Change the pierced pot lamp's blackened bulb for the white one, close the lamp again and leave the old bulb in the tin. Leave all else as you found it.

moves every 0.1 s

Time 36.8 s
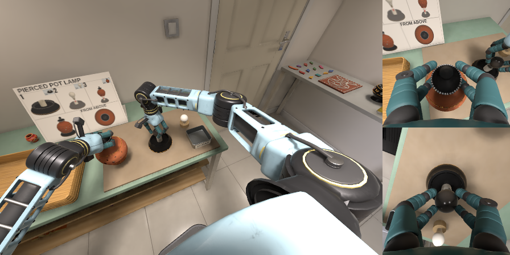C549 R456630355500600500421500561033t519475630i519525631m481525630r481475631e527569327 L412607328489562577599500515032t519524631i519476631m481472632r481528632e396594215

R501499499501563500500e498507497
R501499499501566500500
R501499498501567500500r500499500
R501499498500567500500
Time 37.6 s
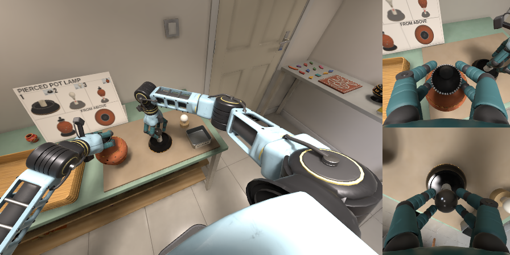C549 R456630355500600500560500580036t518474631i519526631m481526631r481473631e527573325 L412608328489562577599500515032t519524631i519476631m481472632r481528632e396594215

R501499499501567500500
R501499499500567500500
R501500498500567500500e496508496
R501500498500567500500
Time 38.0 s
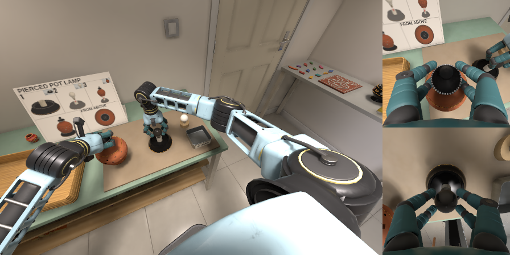C549 R456630355500600500599500514036t518474631i519526631m481526631r481473631e527575325 L412608328489562577599500515032t519524631i519476631m481472632r481528632e396594215

R501500499501567500500
R501499499500568500500
R501499499500568500500
R501499499500568500500
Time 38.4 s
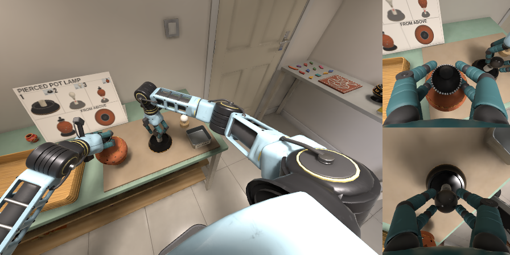C549 R456630355500600500579500439036t518474631i519526631m481526631r481473631e526577324 L412607328489562577599500515032t519524631i519476631m481472632r481528632e396594215

R501499499500567500500
R501499499500567500500e494509494
R501499499500567500500
R500500498500567500500
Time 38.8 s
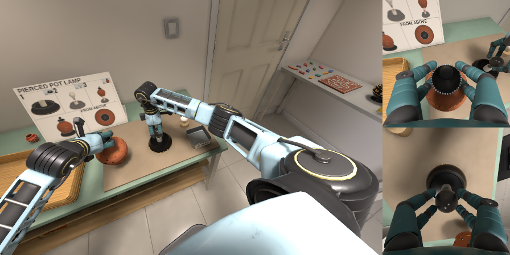C549 R456630355500600499512499401036t518474631i519526631m481526631r481473631e526580322 L412608328489562577599500515032t519524631i519476631m481472632r481528632e396594215

R501500498500567500500
R501500498500567500500
R501499499500568500500
R501499499500568500500
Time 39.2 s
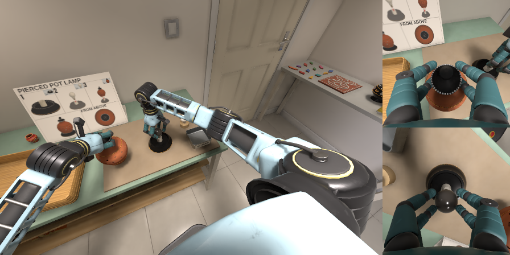C549 R456630355499600500438499421036t518474631i519526631m481526631r481473631e525583321 L412608328489562577599500515032t519524631i519476631m481472632r481528632e396595215

R501499499500568499500
R501499499500567500500
R501499499500567500500
R501499499500555500500
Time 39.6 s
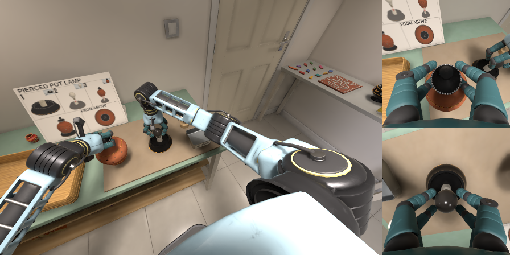C549 R456630355500600500401500489036t518474631i519526631m481526631r481473631e524585319 L412608328489562577599500515032t519524631i519476631m481472632r481528632e396595215

R501499499500535500500
hold
hold
hold
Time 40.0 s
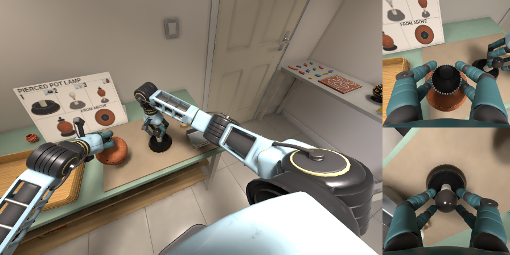C549 R456630355500600500402500520036t518474631i519526631m481526631r481473631e523586318 L412608328489562577599500515032t519524631i519476631m481472632r481528632e396594215

hold
Rt500505500i500496500m500494500r500504500
hold
Rt500505500r500504500
Rt501500500i500496501m500494500r500504501
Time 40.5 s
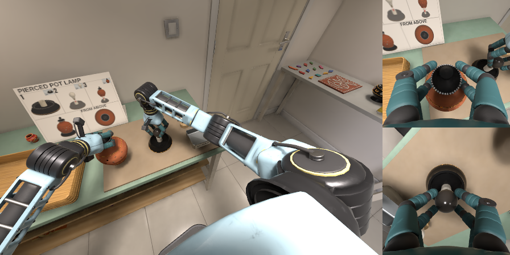C549 R456630355500600500402500520028t518478631i519522631m481522632r481477631e523586318 L412608328489562577599500515032t519524631i519476631m481472632r481528632e396595215

Ri500496501m500499500r500504501
Rt500499500i500496500r500505500
Rt500504499i500496499m500494498r500505499
Rt500510497i500487495m500484495r500514495
Rt500516495i500478491m500475490r500523491
Rt500511496i500483493m500481493r500518493
R501499499500496500500i500484494e497501498
